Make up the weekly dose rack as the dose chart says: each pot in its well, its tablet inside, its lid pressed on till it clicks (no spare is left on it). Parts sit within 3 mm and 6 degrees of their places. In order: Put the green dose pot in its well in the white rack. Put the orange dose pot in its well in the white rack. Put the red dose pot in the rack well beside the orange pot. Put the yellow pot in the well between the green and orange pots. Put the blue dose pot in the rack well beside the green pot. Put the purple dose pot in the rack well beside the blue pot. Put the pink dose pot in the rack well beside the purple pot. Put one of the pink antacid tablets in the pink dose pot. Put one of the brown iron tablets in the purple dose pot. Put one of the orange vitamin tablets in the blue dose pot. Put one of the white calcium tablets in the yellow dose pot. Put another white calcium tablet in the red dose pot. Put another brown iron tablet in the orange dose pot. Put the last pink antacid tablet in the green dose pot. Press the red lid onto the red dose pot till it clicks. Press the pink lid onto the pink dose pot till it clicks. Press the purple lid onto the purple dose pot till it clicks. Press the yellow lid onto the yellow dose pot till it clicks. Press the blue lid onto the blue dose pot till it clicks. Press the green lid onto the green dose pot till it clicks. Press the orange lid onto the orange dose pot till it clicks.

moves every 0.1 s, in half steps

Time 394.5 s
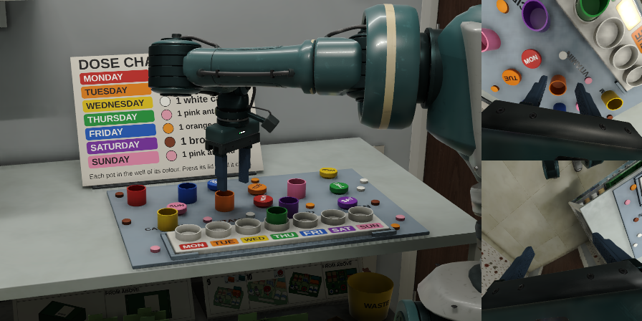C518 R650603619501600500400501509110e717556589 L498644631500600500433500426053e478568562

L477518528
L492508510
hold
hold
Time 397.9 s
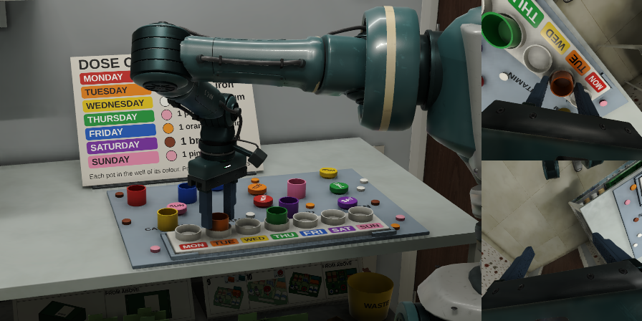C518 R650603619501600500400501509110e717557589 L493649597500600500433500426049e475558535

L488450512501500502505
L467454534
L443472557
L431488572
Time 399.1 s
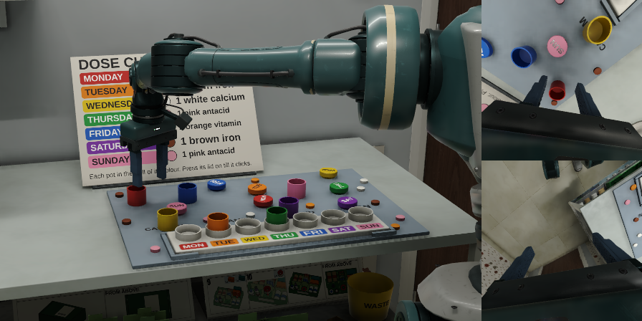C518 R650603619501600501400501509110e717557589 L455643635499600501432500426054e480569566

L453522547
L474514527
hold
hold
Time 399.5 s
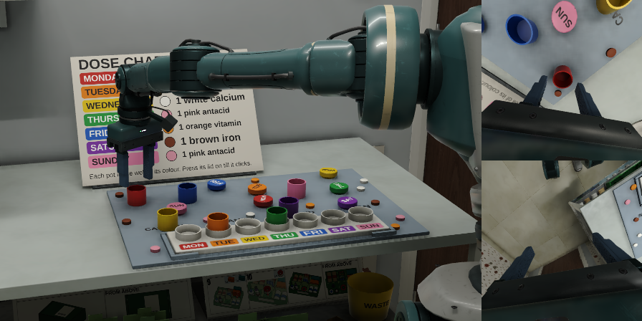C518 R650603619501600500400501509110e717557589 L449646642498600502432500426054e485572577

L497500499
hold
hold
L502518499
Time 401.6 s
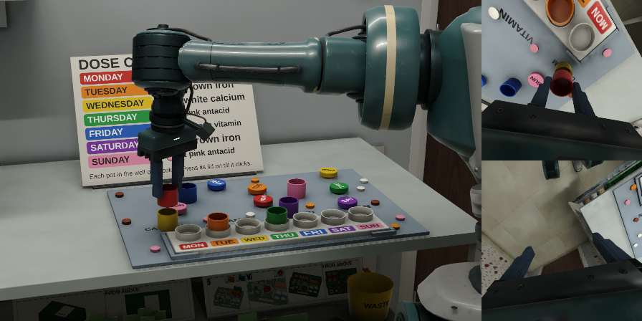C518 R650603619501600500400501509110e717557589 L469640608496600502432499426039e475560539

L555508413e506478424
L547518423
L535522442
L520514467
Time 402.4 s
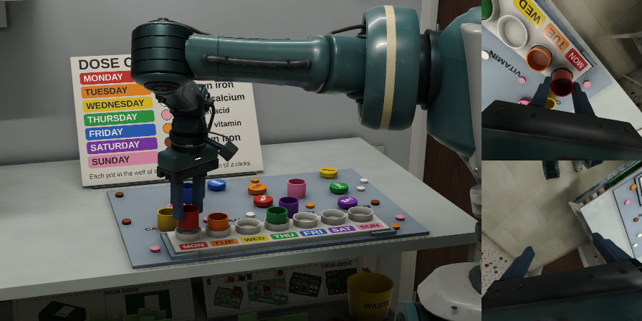C518 R650603619501600500400501509110e717557589 L479644593497600502432499426039e476555526

L501522502
L500526500
L499524498500500500510
L500514500
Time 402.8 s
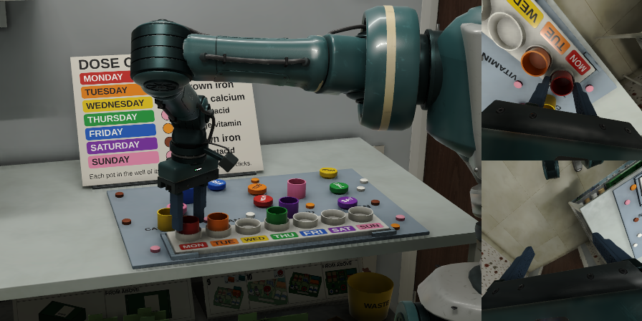C518 R650603619501600500400501509110e717557589 L479649593497600502432499427048e476556528

hold
hold
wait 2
L499468503
L493440511499498498505
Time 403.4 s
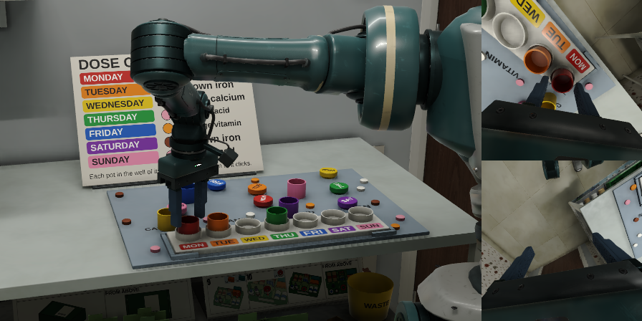C518 R650603619501600500400501509110e717557589 L479647594497600502432499426049e476556527

L473456540498500497500
L453492570498500497500
L450520577498500497500
L460530561
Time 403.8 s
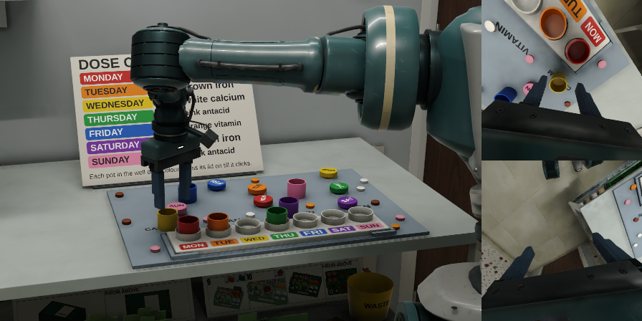C518 R650603619501600500400501509110e717557589 L470644607500600501433501426054e475559536

L477522532
L492510510498500501500
hold
hold
hold
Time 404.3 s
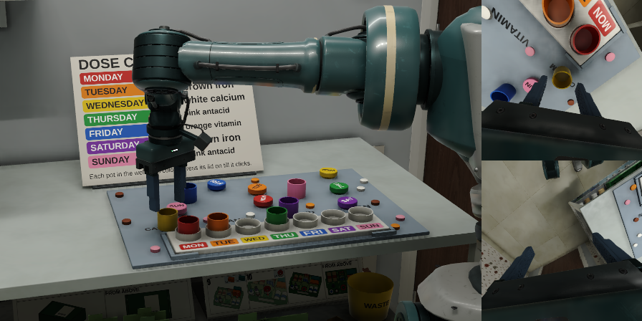C518 R650603619501600500400501509110e717557589 L468646610500600500433500426054e475561542

hold
hold
L499500498
hold
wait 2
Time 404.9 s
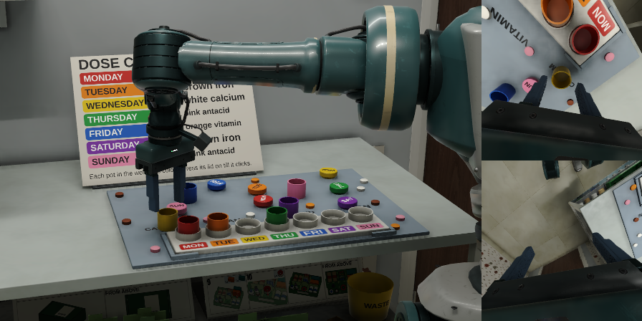C518 R650603619501600500400501509110e717557589 L468646610500600500433500426054e475561542

L500518500
L502534499
L502532499
L500520500502500499481
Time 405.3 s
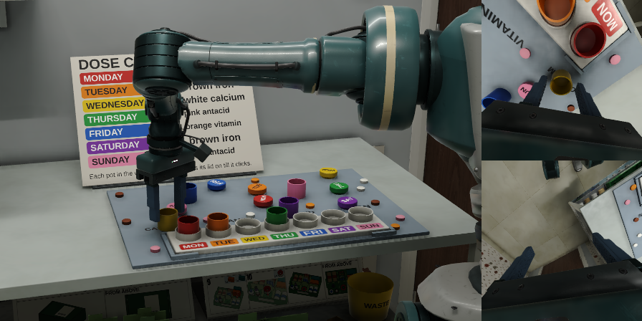C518 R650603619501600500400501509110e717557589 L468652609500600500433500426054e475562544

L500510500
L500504500500500500500
hold
hold
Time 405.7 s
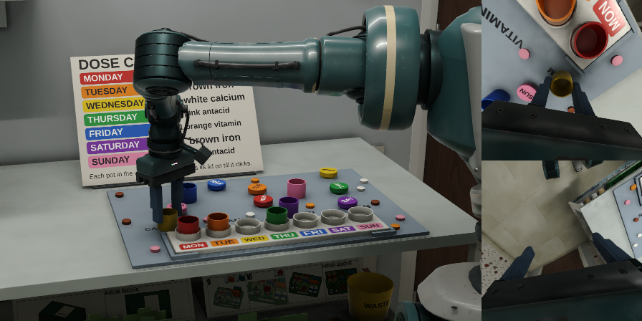C518 R650603619501600500400501509110e717557589 L468652609500600500433500426039e475562544

L503476501
L511450498
L537442492
L563448485e498494466
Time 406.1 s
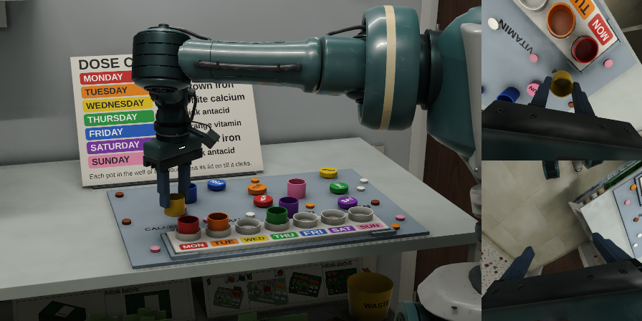C518 R650603619501600500400501509110e717557589 L473643608500600500433500426039e475560540

L580460482
L586470481
L590478479
L591482480
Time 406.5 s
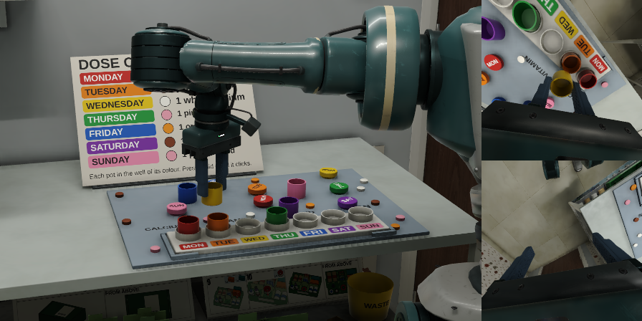C518 R650603619501600500400501509110e717557589 L492637604500600500433500426039e475559535

L588496480
L580512482
L554534489
L526550496
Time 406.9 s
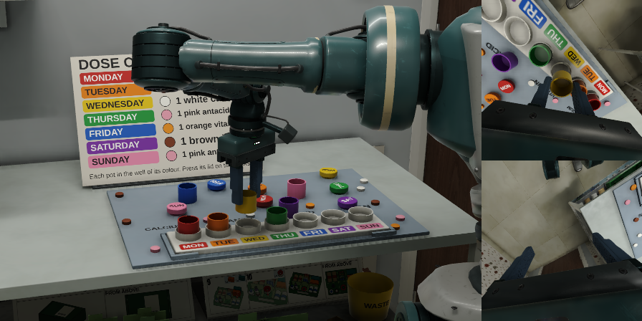C518 R650603619501600500400501509110e717557589 L506641601500600500433500426039e475559538

L509536499
L502512499
hold
hold
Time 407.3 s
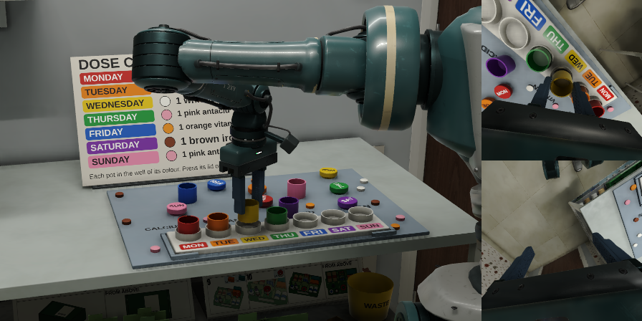C518 R650603619501600500400501509110e717557589 L507644601500600500433500426039e475560540

L498512501
L498522501
L500526500
L502524499500500500510
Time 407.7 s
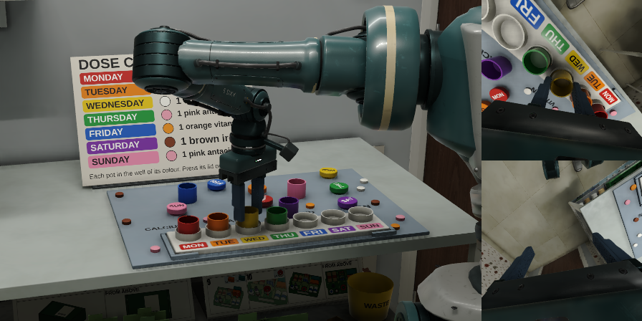C518 R650603619501600500400501509110e717557589 L507648601500600500433500426039e475561542

hold
L500504500
hold
hold
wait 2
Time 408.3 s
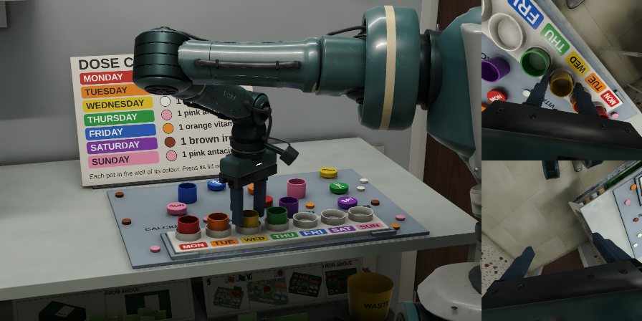C518 R650603619501600500400501509110e717557589 L507650601500600500433500426049e475561542

L498470504
L491444512500500500505
L473446537
L453464566
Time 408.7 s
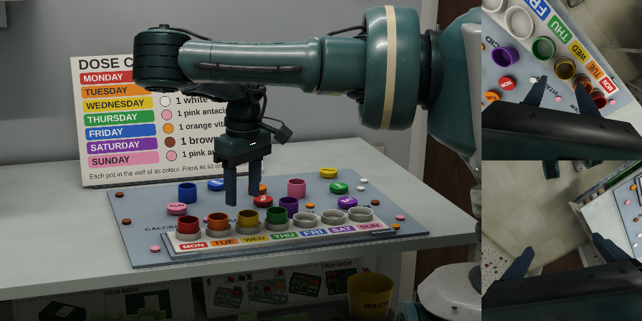C518 R650603618501600500400501509110e717557589 L503640607500600500433500426054e475560541

L441488584
L439504588
L436512588
L436514588
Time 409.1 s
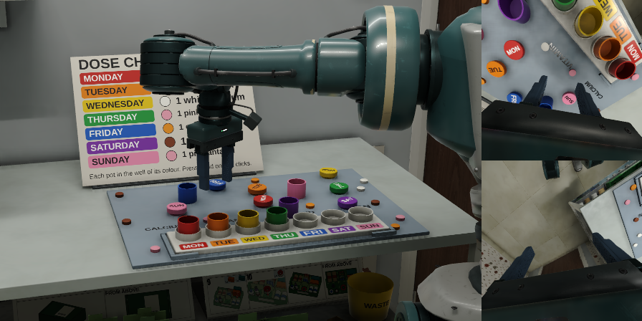C518 R650603619501600500400501509110e717557589 L489641626501600500433500426054e476565553

L437516589
L439518588e524516579
L447522574e527516572
L456522559
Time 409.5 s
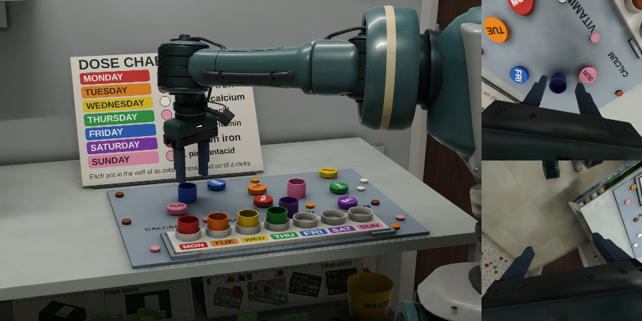C518 R650603619501600501400501509110e717557589 L477645642501600499433500426054e481569569

L476518531
L491506512
hold
hold
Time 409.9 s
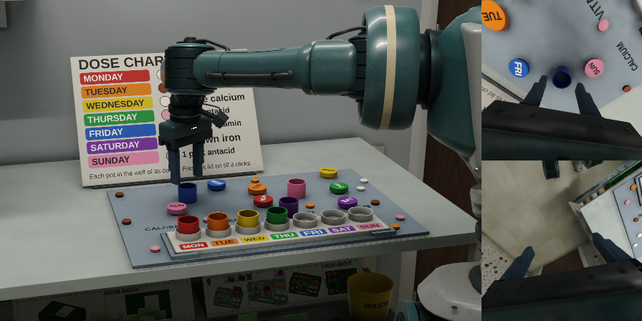C518 R650603619501600500400501509110e717557589 L475646645500600500433500426054e483571574

L500520500
L500536500
L500534500
L501520502500500500481
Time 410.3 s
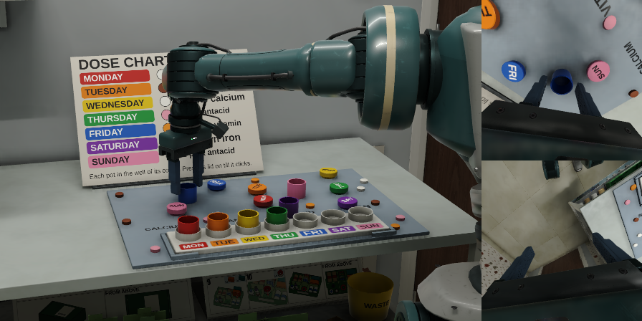C518 R650603619501600500400501509110e717557589 L475652645500600500433500426053e484573575

L500510500
L500504500
hold
hold
L524488486
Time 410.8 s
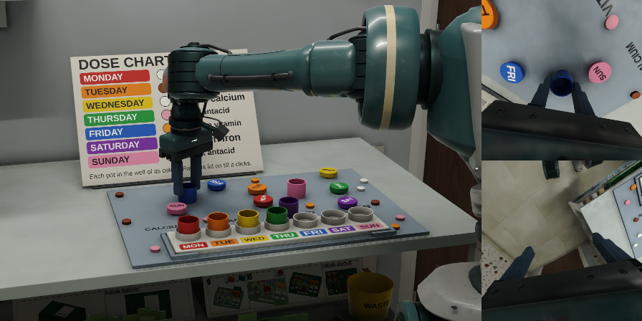C518 R650603619501600500400501509110e717557589 L475653645500600500433500426039e484573575

L549474468
L571466455
L586468448
L592470443
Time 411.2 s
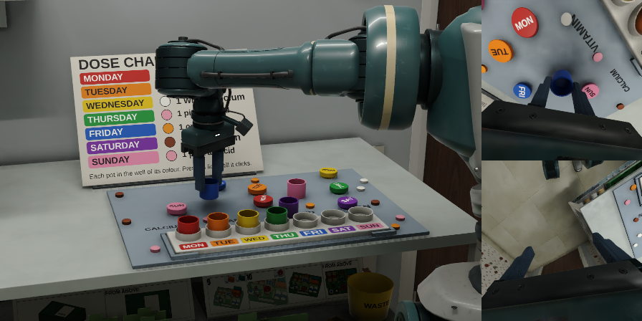C518 R650603619501600500400501509110e717557589 L489646637500600500433500426039e480569566

L593470442
L594470443
L594470443
L593470444
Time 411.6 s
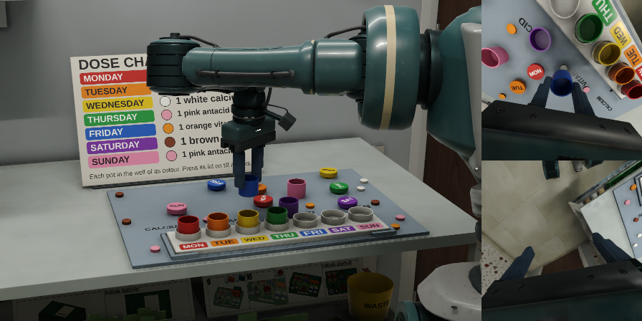C518 R650603619501600500400501509110e717557589 L509640625500600500433500426039e477567559

L593474442
L593488442
L589506446
L567532460
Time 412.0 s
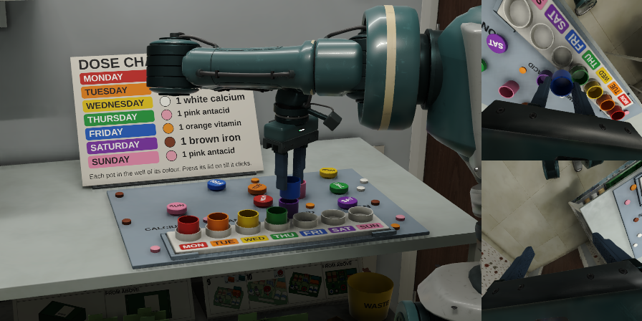C518 R650603619501600500400501509110e717557589 L529637613500600500433500426039e478567561

L541548475
L519536489
L505514497
hold
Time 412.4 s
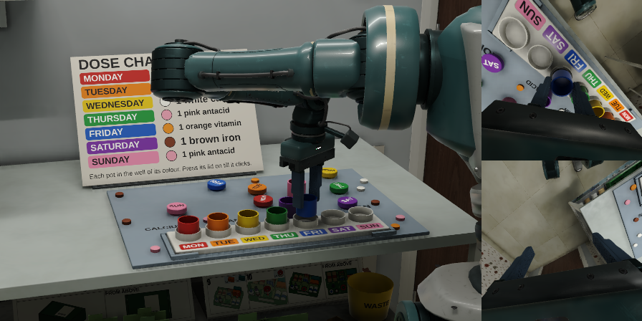C518 R650603619501600500400501509110e717557589 L535644609500600500433500426039e479570563

hold
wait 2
L499498503
Le500492504
hold
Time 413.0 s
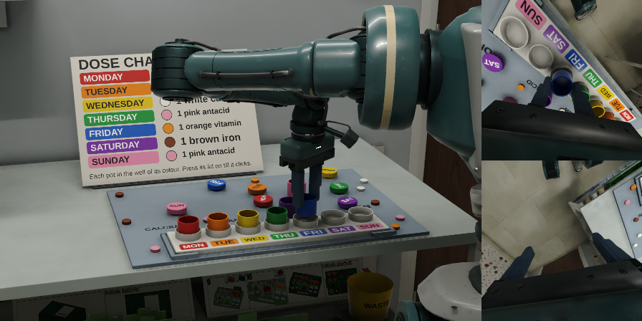C518 R650603619501600500400501509110e717557589 L535644610500600500433500426039e479569564

hold
hold
hold
L499512503
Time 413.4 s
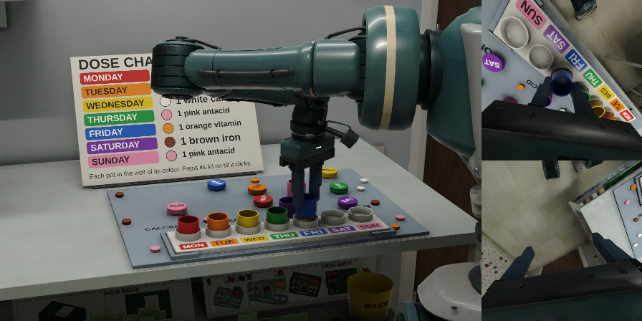C518 R650603619501600500400501509110e717557589 L535644610500600500433500426039e479569564

L498524504
L497528502
L498524501500500500510
L500516500
